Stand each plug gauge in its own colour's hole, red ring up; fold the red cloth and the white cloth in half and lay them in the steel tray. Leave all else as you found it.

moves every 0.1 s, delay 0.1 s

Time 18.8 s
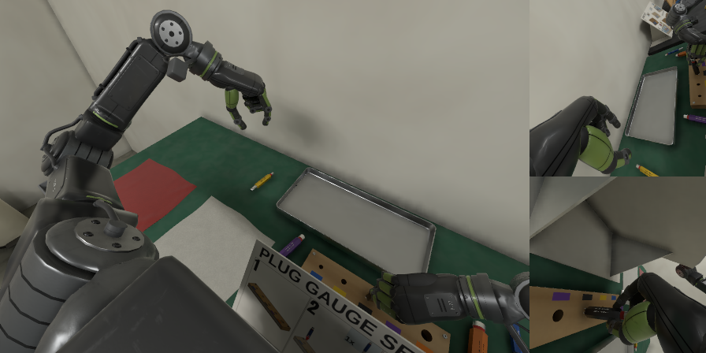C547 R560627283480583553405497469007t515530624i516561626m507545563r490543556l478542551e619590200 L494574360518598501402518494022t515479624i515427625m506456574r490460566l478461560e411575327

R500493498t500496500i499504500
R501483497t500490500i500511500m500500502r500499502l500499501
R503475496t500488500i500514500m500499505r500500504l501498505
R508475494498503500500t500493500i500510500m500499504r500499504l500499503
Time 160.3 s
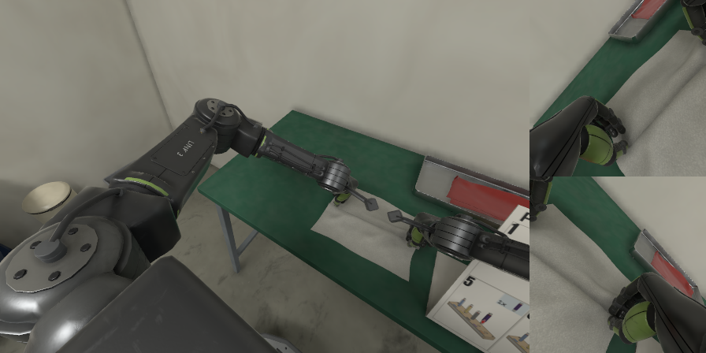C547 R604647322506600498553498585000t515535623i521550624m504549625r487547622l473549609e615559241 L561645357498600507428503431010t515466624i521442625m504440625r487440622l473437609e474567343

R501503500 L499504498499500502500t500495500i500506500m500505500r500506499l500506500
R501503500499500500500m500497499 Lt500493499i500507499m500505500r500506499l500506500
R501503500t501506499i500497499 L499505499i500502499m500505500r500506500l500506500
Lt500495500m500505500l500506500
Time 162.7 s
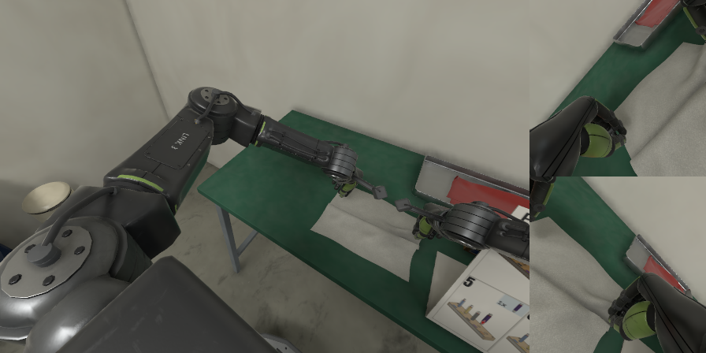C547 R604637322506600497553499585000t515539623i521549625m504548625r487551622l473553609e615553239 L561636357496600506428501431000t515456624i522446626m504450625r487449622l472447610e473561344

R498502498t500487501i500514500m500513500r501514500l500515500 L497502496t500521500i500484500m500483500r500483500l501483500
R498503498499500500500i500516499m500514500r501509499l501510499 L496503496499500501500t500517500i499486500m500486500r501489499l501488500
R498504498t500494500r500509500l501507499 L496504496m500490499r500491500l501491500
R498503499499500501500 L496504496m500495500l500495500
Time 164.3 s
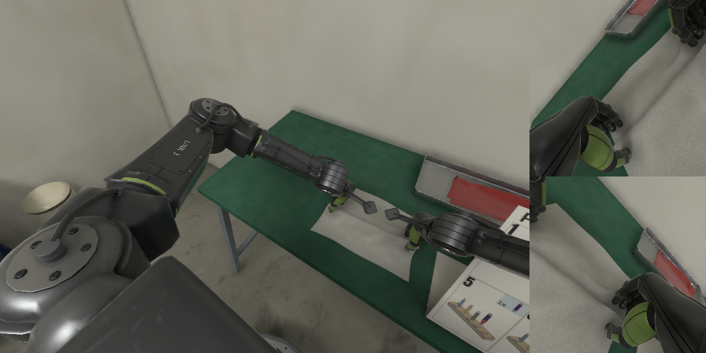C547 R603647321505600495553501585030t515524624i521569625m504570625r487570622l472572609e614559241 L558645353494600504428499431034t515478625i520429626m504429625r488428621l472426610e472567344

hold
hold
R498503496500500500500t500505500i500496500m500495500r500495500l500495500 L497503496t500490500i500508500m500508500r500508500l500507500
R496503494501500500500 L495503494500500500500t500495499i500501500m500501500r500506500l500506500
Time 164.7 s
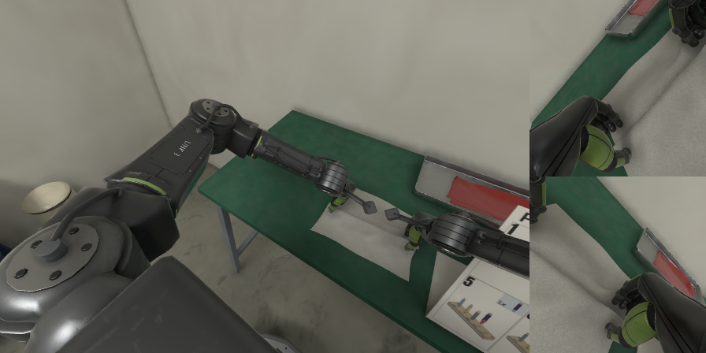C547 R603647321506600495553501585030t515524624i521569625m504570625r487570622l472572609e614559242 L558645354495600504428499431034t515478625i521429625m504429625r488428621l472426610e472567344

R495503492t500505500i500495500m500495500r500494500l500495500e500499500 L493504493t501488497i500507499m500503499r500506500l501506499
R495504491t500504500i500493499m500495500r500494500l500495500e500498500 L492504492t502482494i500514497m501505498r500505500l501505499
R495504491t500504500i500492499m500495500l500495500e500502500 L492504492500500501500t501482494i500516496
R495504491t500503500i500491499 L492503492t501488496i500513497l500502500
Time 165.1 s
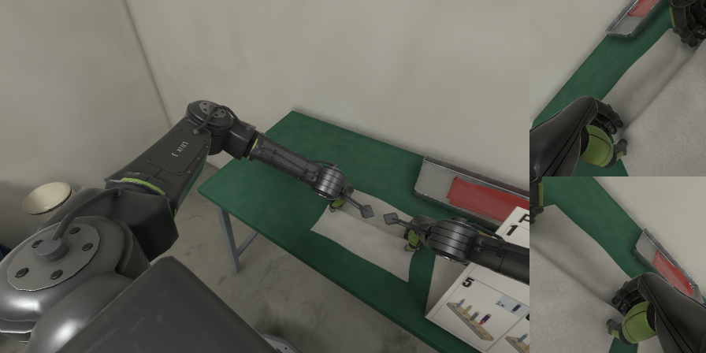C547 R602647320506600497553499585022t515530624i521570626m504564625r487563622l472566609e614559240 L556646352496600505428501431018t516464622i521430626m504434624r488435622l473434609e470568344

Rt500502500 Lt500495499i500509498m500502500l500501500
R497504495i499491499 Li500506499m500502500r500501500l500502500
Rt500506498i499491498m500498499r500496500l500496500 Lt500498500m500502500r500502500
Rt501514495i499487496m500495498 L498502498t500497499i500507498m500503499r500503500l500503500
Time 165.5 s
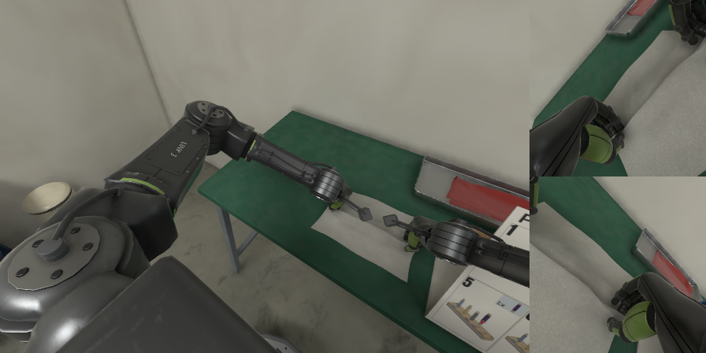C547 R601647319506600498553499585016t515533624i521569627m504560625r487560622l472562609e615559240 L555646350496600506428501431000t517454619i521439624m504439624r488438621l473437609e469568344

Rt502517494i500485495m500494498r500496500 Li499508498
Lt500496499r500502500
Lm500502500
Ri499492498l500499500 Li500508498m500503500r500501500l500501500
Rt500505498i499493498m500497499 Lt500495499i500509498r500501500
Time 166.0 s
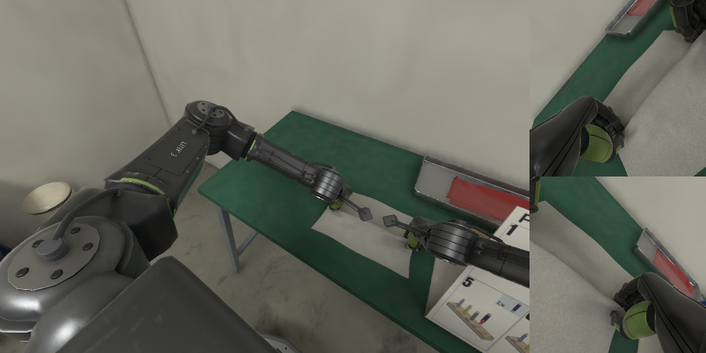C547 R601647318506600497553499585000t516544621i521561624m504557624r487556622l472558609e615559240 L555646350496600505428501431000t517454620i520439624m504440624r488442621l473440609e469568344

Rt500504499 Lt500495498m500503499r500501500l500502500
Rt500502500i500495499r500499500 Lm500503499r500502500
Rt500501500 Lt500496498m500504499l500502500
Rt500502500l500499500 Lt500498500i500508498m500503500
R499503497500500499500t500503499i500494498r500499500 L496503497501501500500t499505502i500503499m500499500r500497500l500497501
R499502497501500499500 L496502496501501499500t499514503i500497500m500494500r500492500l500491501
R498502497502500499500m500496499 L495502495501500498500t498518503i500494500m500493500r500490500l500492500
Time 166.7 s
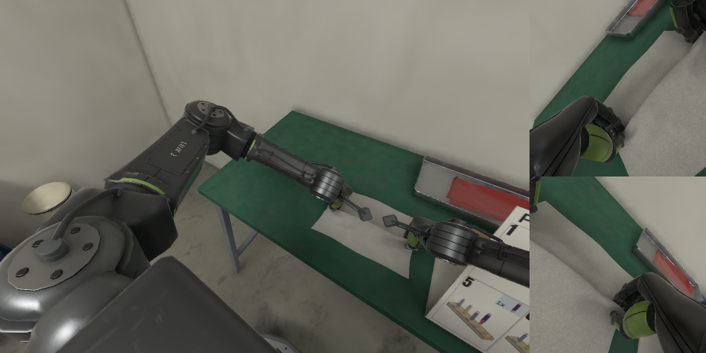C547 R601647319507600497553499585000t516544622i521561625m504557625r487555622l472557609e615559240 L555646350496600507428502431000t517455621i521439625m504441625r488443621l472441609e469568344

R499502497502500499500 L496502495t499514503m500494501l500493500
R499501497501500499500 L497501496501500499500t499509502i500497501
R500501497501500499500 L497501497501500499500t500507501i500498500l500498500
L497502498501500500500t500508501i500499500
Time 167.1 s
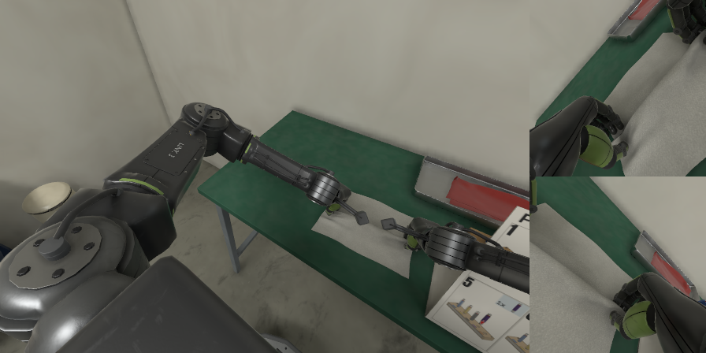C547 R601647318508600500553495585000t516543622i521560624m504557625r487554622l472556609e615560239 L554646349499600508428505431019t515468623i521434625m504434625r488434621l472433609e467569344

R500501498 L498502498t500509502i500501500
Ri499495499 Lt500510502
Lt500510502
Rt500504499l500499500 Lt500511502
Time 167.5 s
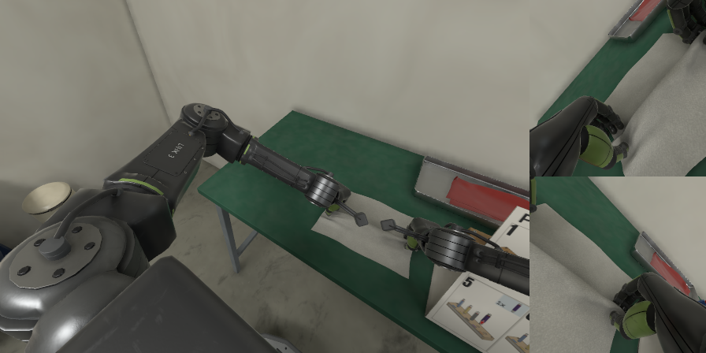C547 R601647318509600501553494585000t516543622i521559625m504557625r487554622l472556609e615561239 L554646349500600509428506431021t515470624i521434626m504434625r488433622l472431609e467569344

Rr500499500
Lt500505502i500504500m500504500r500503500l500504500
Lt500499501i500506500m500505500r500505500l500505500
Rt501505498 L497503497500500500500t500498501i500506500m500505500l500506500
Lt500497500i500506500m500505500r500505500l500506500
Lt500496500i500506500m500505500r500505500l500506500
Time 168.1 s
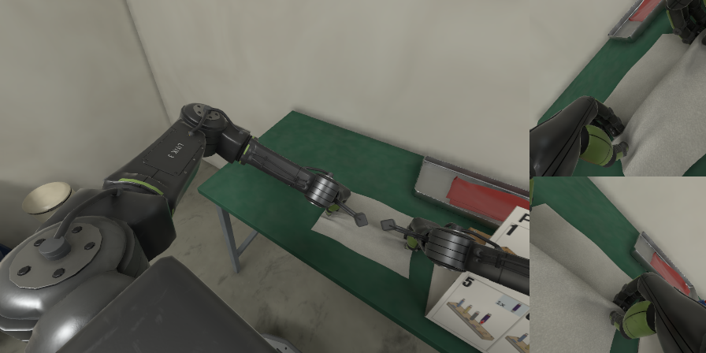C547 R601647319509600501553494585000t516543622i521559625m504557625r487553622l472555609e615561239 L554646349500600509428506431013t515467624i521440626m504439625r488438622l472437609e467570344

L498503499501500500500t500496500i500506500m500505500r500505500l500506500
Rm501496499 Li500507500m500505500r500505500l500506500
L498503499t501495500i500507499m500505500r500505500l501506500
Lt500494500i500508498m500506500r500505500l501506500e502500500
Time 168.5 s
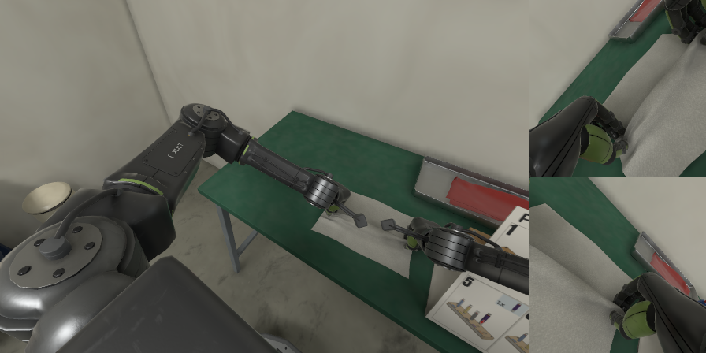C547 R601647319509600501553494585000t516543622i521559625m504557625r487553622l472555609e616561239 L554646349500600510428507431006t515466625i521445627m504444626r488444622l472444610e467570344

L498503498500500500500t500494500i500504499m500506500r500505500l500505500
Lt500497499m500507499r500505500
Lt501492498i500506498m500504498r500505500
Lt501486496i499510497m500505497
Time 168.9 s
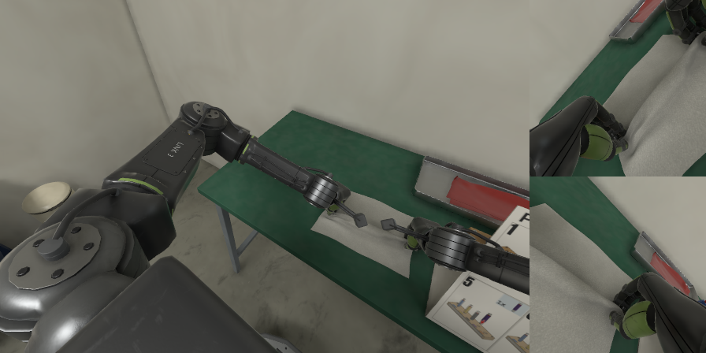C547 R601647319509600501553494585000t516543622i521559625m504556625r487553622l472555609e615560239 L554645349501599510428508431001t515465626i521448626m504449627r487451622l472451610e467569344

Lt502481494i499512496m501505497
hold
Rm500496498
hold
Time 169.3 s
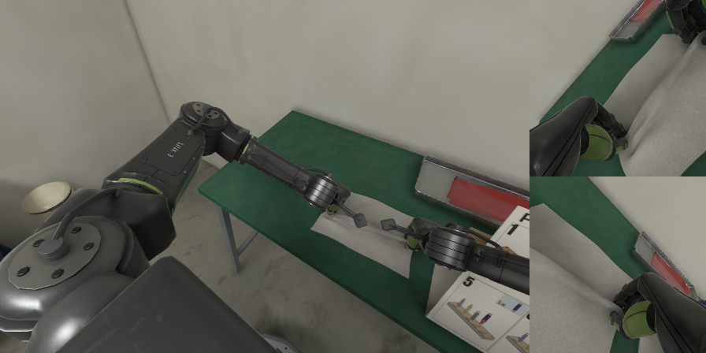C547 R601647319509600501553494585000t516543622i521558625m504557626r487553622l472555609e616560239 L553645349500599510428508431000t515463625i522449626m504449626r487453622l472451610e467569344

hold
R500494498 L499496499
R500487498t500504499 L499489499t501484495
R500483499t500503499m500497499 L500483499t500485495i498510496
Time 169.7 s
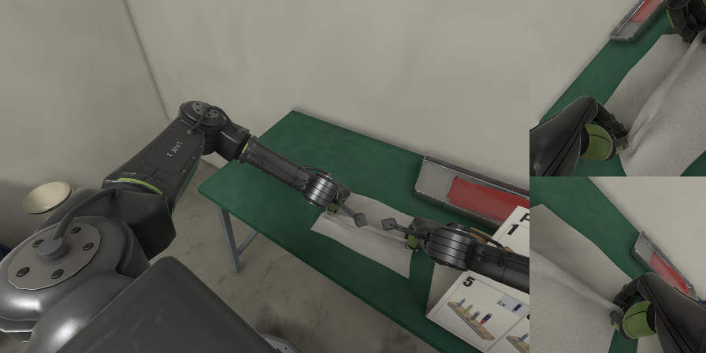C547 R601645318509600501553495585000t516543622i521559625m504556625r487553622l472555609e615560238 L553644349500600510428507431000t516462625i522449626m505449626r487453622l472451610e466568344

R499482499i500497499 L500481499t500486495
R499482499t500503499l501499500e499487501 L499481499t500487496m500504498
R499484499 L499483499e500489501
R499490500t500502499 L500490499i498510497e500491501
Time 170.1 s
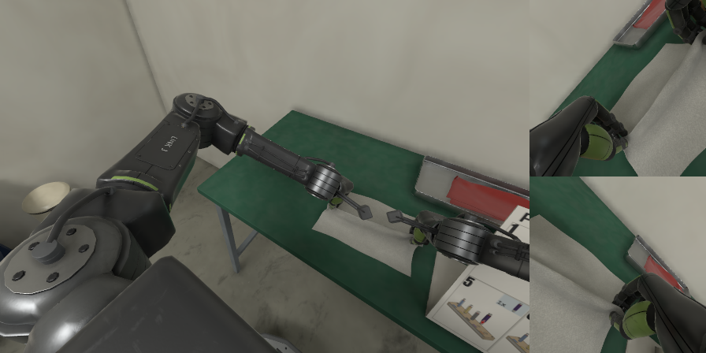C547 R600638318509600501553494585000t516543622i521558625m504556625r487553622l472555609e616555237 L553637348500599510428507431000t516462625i522449626m504449626r487453622l472451610e465564345

L500496500
hold
R500499499t500502500 Lt501487496
L500498499
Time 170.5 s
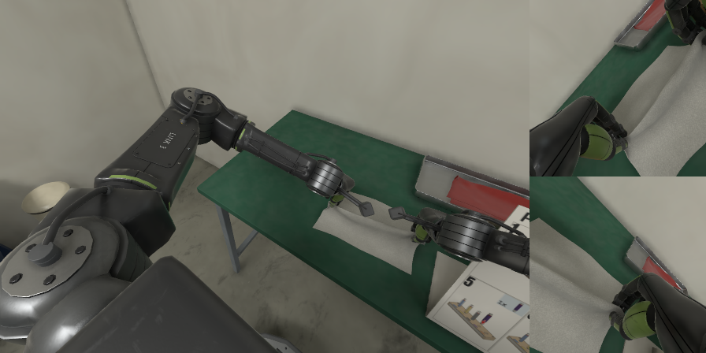C547 R600636318509600501553495585000t516542622i521558625m504555625r487553622l473554609e616553237 L553635349500599510428507431000t515463625i521449626m504450626r487453622l472451610e465562345

hold
Rt500503499r500499500
hold
hold
hold
hold
hold
hold
hold
hold
hold
Li499508497
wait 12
R503501503 L503502503
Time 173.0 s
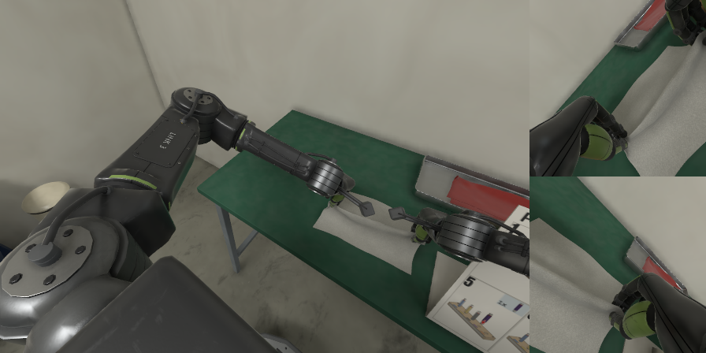C547 R600636318509600501553495585000t516542623i521558624m504555625r487552622l473554609e616553237 L553635349500599510428507431000t515463625i521450626m504450626r487453622l472451610e465562345

R506503508 L506505508
R507505509 L507506509
R506506509 L506506509
R506507508 L506507508
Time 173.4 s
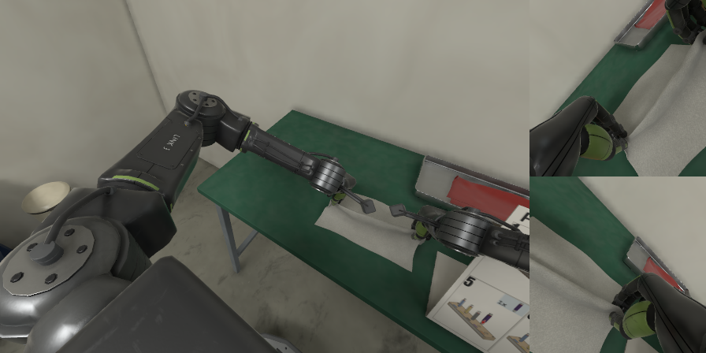C547 R603639322509600501553495585000t516542623i521558624m504555625r487552622l473554609e615554239 L556637352500599510428507431000t515463625i521450626m504450626r487453622l472451610e467563345

R505508507 L505508507
R505509506 L504510505
R504509505 L503510504
R501506502 L502506502
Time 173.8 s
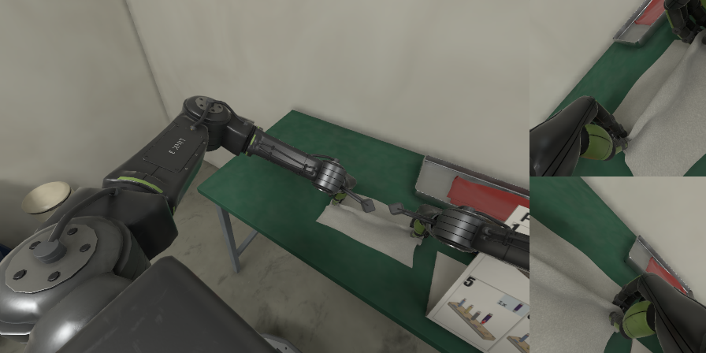C547 R606643325509600501553495585000t516542623i521558624m504555625r487552622l473554609e614557241 L558642355500600510428507431000t515463625i521450626m504450626r487453622l472451610e469566344

hold
hold
hold
L499500500
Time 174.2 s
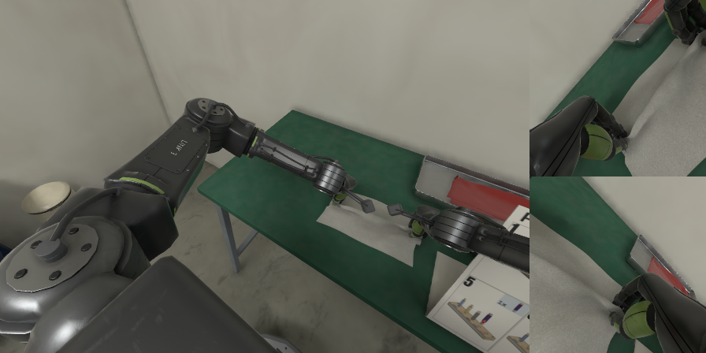C547 R606644326509600501553495585000t516542623i521558624m504555625r487552622l473554609e614559242 L559642356500599510428507431000t515463625i521450626m504450626r487453622l472451610e470567344

R501499500t500501500i500499500m500499500r500502500l499501500 Lt501489497i500506498m500501499r500498500l500498500
Rt499494501i500504501m500505500r500508500l499507500 L500500501t501499498i500494501m500493500r499489501l499491501
R501499501t499485502i500509501m500512500r500511500l498513500 L501500501t500509499i500485501m500487500r499484501l499481500
R501499502t499483502i500511501m500513500r500514500l501511500 L502500501t500513499i499485499m500483500r500482501l500479500
R502499502t500488501l501510500 L502499502i500485499r501490499l501487499
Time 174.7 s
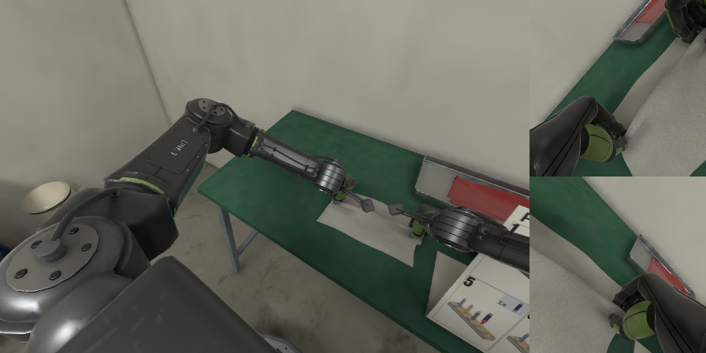C547 R606644326509600501553495585005t515539623i521560625m504558625r487557622l472558609e613559242 L559643357500599510428507431001t515463625i521448626m504446626r487447622l471445610e470567344

R503499503t500494500r500507500l501506500 L503498504i500491499r501492499
R503495504r500503500 L503494504l501499499e504494500
R502489504e498492504 L503489503
R499484499 L500484499501500499500
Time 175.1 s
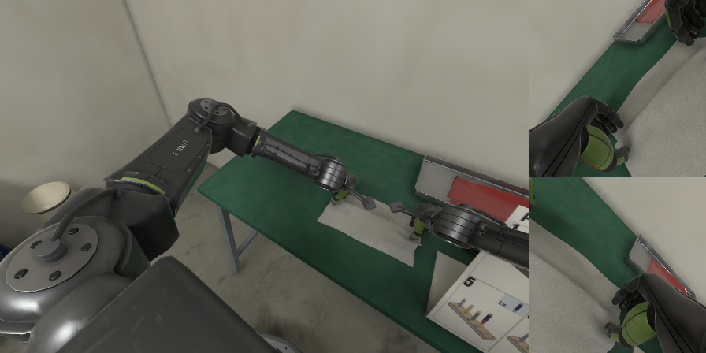C547 R608643328509600501553495585030t515524624i521569626m504569625r487570622l472571609e613559242 L560642358500600510428507431030t515476624i521431625m504431626r488431622l472429609e471566344

R494481492501500499500 L495481491
R487486483503500498500 L488485482502500498500
R481493476505499497500 L481492473504501496500
R477500473505499497500e507505488 L478500468504501496500
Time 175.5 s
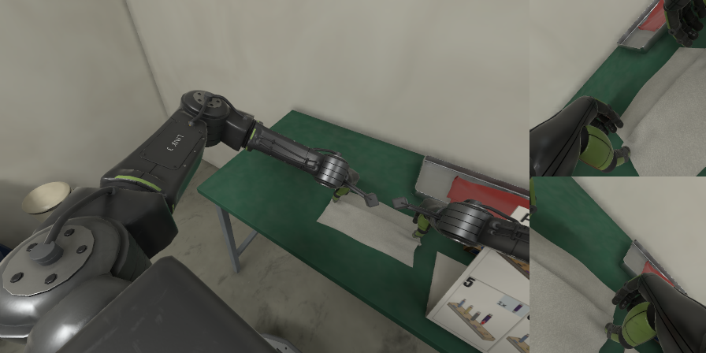C547 R605637325510599503553492585030t515524624i521569626m504569625r487570622l472571609e614555240 L558636355502599512428510431030t515476624i521431625m504431626r488430622l472428609e468563344

R478504474505500497500e506506490 L480504470503500497500
R482509477504500498500e503509495 L484509475502500498500
R486514482502500499500 L487513480
R491511488 L491512486e499508499
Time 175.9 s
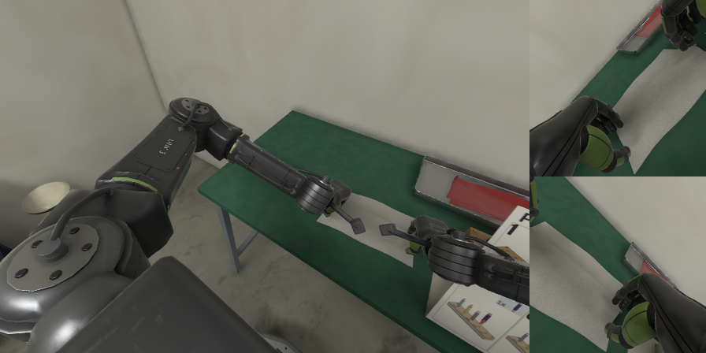C547 R597639315515598511551483584030t515524624i521569626m504569625r487570622l472571609e617557235 L550638343508598517428517433030t515476624i521431625m504431626r488430622l472428609e462567345

R496505494 L496505494500500499500e500500500
Le501499500
hold
hold
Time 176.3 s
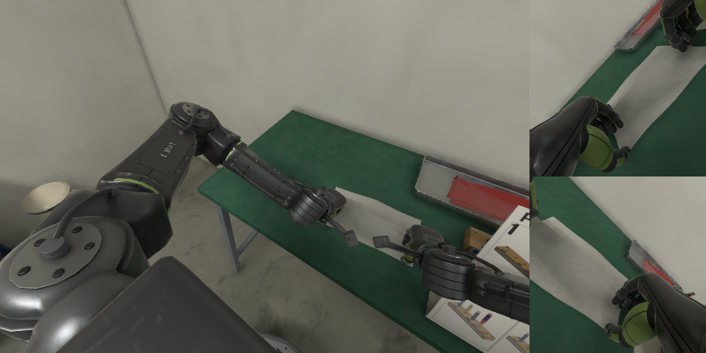C547 R594642312515598511551483584030t515524624i521569626m504569625r487570622l472571609e617560235 L548641340508598517428518433030t515476624i521431625m504431626r488430622l472428609e461569344

R504502506499500501500 L505502506499500502500
R508506513498500501500 L509506512498500503500
R506508511498500501500 L508508510
R502508505 L504509505
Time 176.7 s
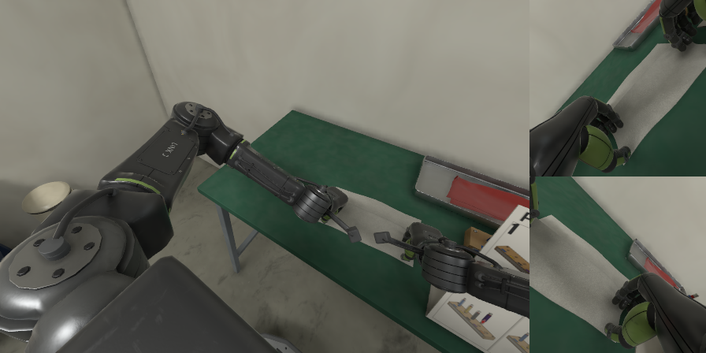C547 R596644315514599509552485584030t515524624i521569626m504569625r487570622l472571609e617560237 L550642343506599516428515432030t515476624i521431625m504431626r488430622l472428609e463569345

R500505500 L500506500500500500500
R499504497500500500500t501501500 L498502497
R495504491t501501500 L493503492
R490503484e502502496 L489502486t501501501
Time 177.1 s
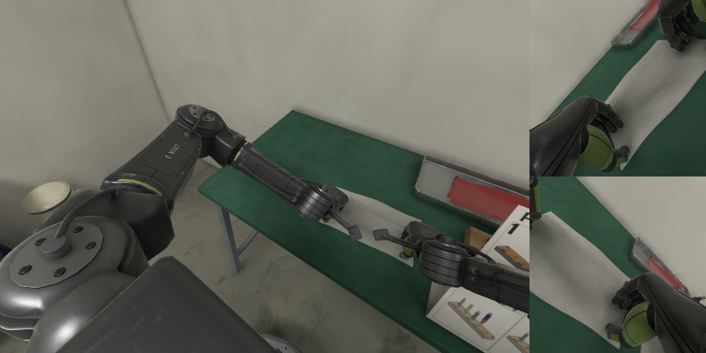C547 R597646316513599509552486584030t514524624i521569626m504569625r487570622l472571609e616562238 L551645344506599515428514432029t514475624i521431625m504431626r488430622l472428609e464570344

R486502481t501496501e502501496 L485501481t501504501
R484502479t501493502e501501498 L484501479t501506501
R484502478t501491502e501505497 L484501480t501507501
R484501479t501489502e502504496 L484501480t501508502
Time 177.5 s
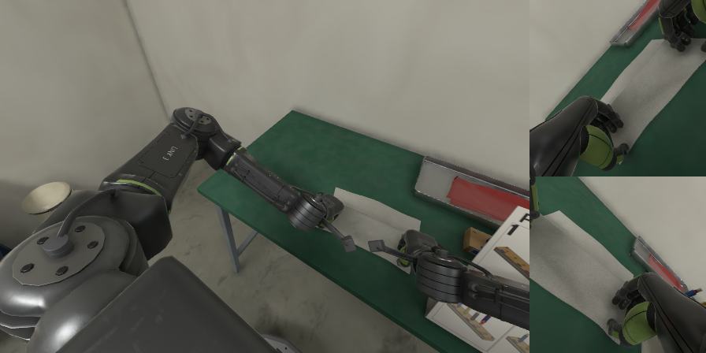C547 R591646309513599509552485584023t515531623i521569626m504569625r487570622l472571609e617562236 L546645337506599515428515432025t515471623i521431625m504431626r488430622l472428609e461572344

R485501479t501488502 L484501480t501509502
R485502479t500488502 L484501480
R485502479t500488502 L484502480t501508501e497504499
R485502480t500487502 L485502481e498504499
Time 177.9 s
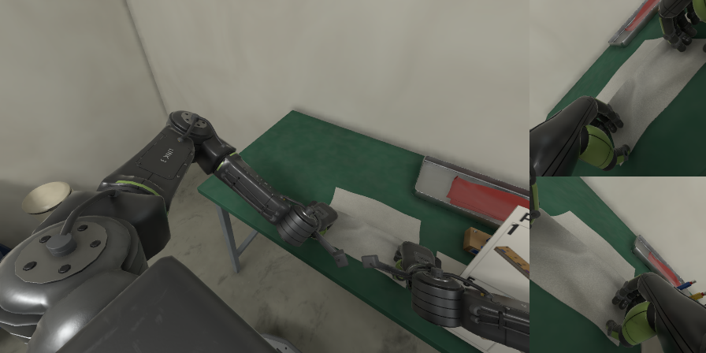C547 R586646302514599509552485584026t515528624i521569626m504569625r487570622l472571609e618564234 L540645329506599516428515432028t515474624i521431625m504431626r488430622l472428609e458574344

R487503483 L488501484t501509501e499504499
R491501487t500487501 L491500488
R496493492 L495492494t500508501
R502484498499500500500t500488501 L501483500499500501500t500507501
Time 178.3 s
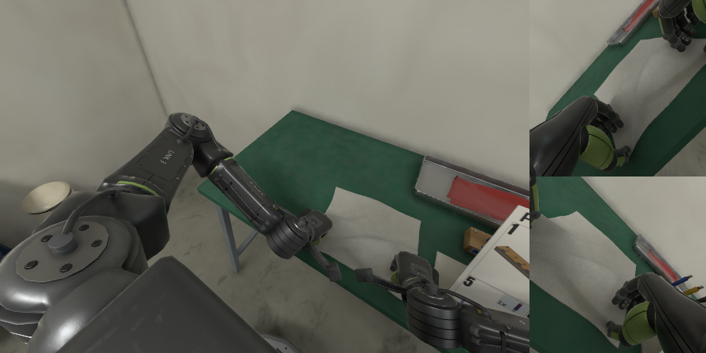C547 R581646296514599509552485584027t515527624i521569626m504569625r487570622l472571609e618565233 L536645324506599515428515432030t516476624i521431625m504431626r488430622l472428609e457575343

R511479510498500501500t500499500e502479498 L510479511498500502500t499500500
R518482521497500502500t500507500e501478500 L516481522498500502500t499495499
R523486529496500502500t500509499e499482502 L521486530497499503500t499494499e501490502
R526489532496501502500e498485505 L523490534497499504500e511483502
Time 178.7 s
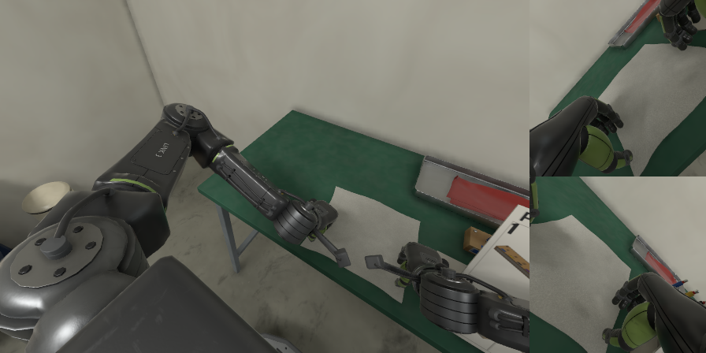C547 R585639300512599506552489585037t515517625i521569626m504569625r487570622l472571609e619558232 L539638328503599513427511432035t515480625i521431625m504431626r488430622l472428609e458569345

R524493530497501502500e496491507 L522495531498500503500t500498500e514482502
R520497525e496497508 L520497526499500501500
R511499514t500501500 L510500514
R503499504500500500500 L503498504
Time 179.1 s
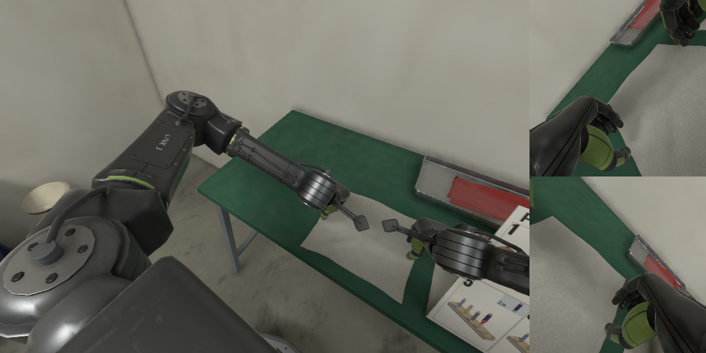C547 R595637313509600501553495585031t515523624i521569626m504569625r487570622l472571609e617554235 L548635341499600509428505431031t515476624i521431625m504431626r488430622l472428609e462563345

hold
hold
hold
hold
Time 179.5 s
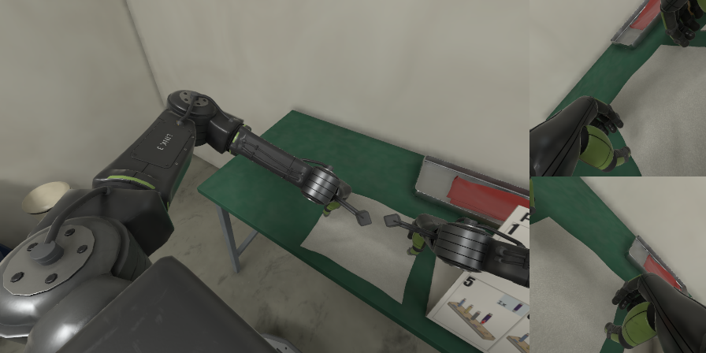C547 R596636314509600500553495585030t515524624i521569626m504569625r487570622l472571609e617554236 L549635343499600509428505431031t515476624i521431625m504431626r488430622l472428609e463563345

R500499499 L499500499
hold
hold
hold
R500508499500498500500 L502508501500498500500
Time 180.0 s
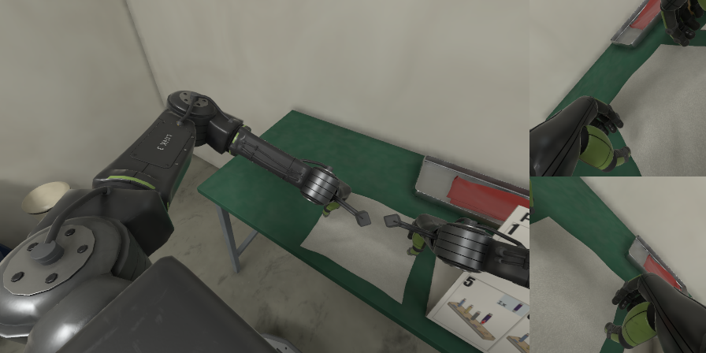C547 R596636314509600500553495585030t515524624i521569626m504569625r487570622l472571609e617554235 L549635343499600509428505431031t515476624i521431625m504431626r488430622l472428609e462563345

R501517499500496500500 L504517503500495500500
R501519499500496500500 L504519503500495500500
R500515499500497500500 L503515502500497500500
R500512499500498500500 L501512500500498500500
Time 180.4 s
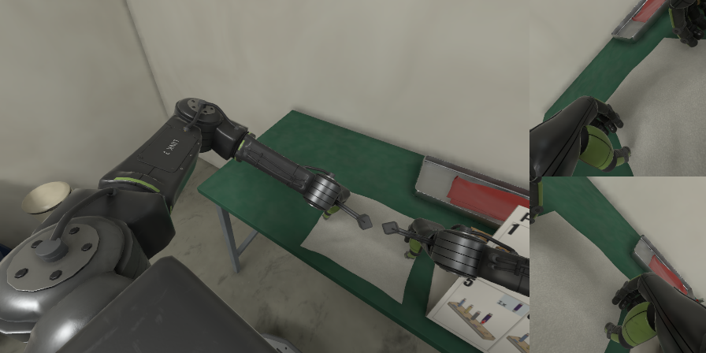C547 R597642314509600501549495587030t515524624i521569626m504569625r487570622l472571609e617558235 L550641344498600508431505427031t515476624i521431625m504431626r488430622l472428609e465568344

R499510499e499505502 L499509499
R499505499e499502502 L499505499
R499502499e499500502
hold
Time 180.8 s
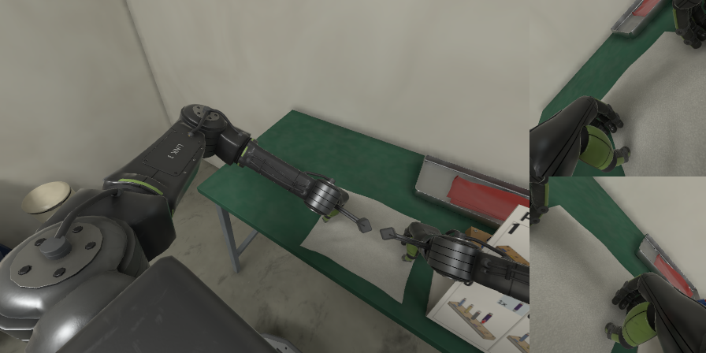C547 R597646314509600501548495588029t515525624i521569626m504569625r487570622l472571609e617560236 L551645344498600508433505426030t515476624i521431625m504431626r488430622l472428609e467570344

hold
Rt501504500i500493499m500495500r500494500l500495500 L500502500t501495500i500505500m500506499r500505500l500505500
R500502500501500500500 L500503501501500500500
R501503500i500494500m500495500r500494500l500495500 L500503501501500499500i500505500m500506500r500505500l500505500
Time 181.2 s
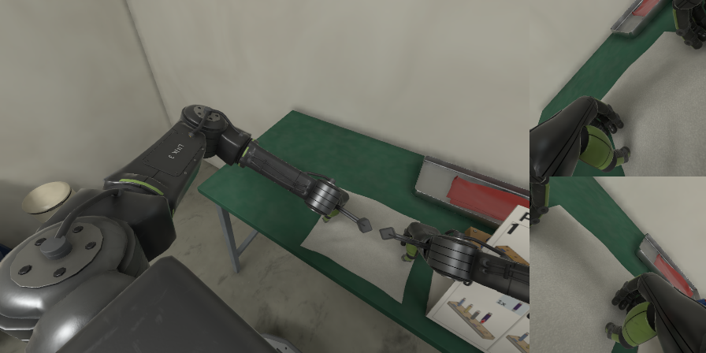C547 R597646315509600501548495588026t514525624i521566625m504567625r487567622l472569609e617560237 L551645345498600508433505426028t514476625i521433625m504434625r488432622l472431609e467570344

R501503500501500499500t501505500i500496500m500495500r500495500l500495500 Lt501493500i500505500m500505500r500505500l500505500
Li500504500m500503500r500504500
R501504501t501506500 L500504502501500500500t501492499i500503500r500503500
Rt501506499i500498500r500494500l500494500 Lt501493499m500501500r500507500l500506500
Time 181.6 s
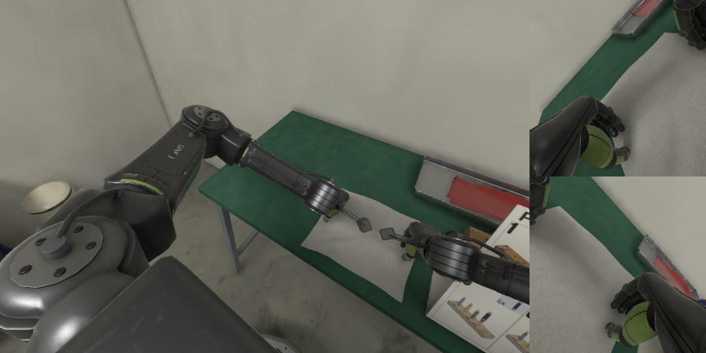C546 R598646315509600502547494588021t514525625i521561625m504561625r487561622l472563609e617560237 L552645345499600508433505426021t514476625i521439625m504439625r488438622l472437609e467570345

R501504500t502513497i500495499m500497499l500494500 Lt502486497i500504499m500503499l500506500
Rt502521494i500491497m500495498r500495500 Lt503479494i500508497m500505498
Rt503524493i500490497m500495498l501498500 Lt503475493i499509497m500505498r500502500
R501502501501500500500m500496499r500498500l500498500 Lt503482494m500503499l500501500
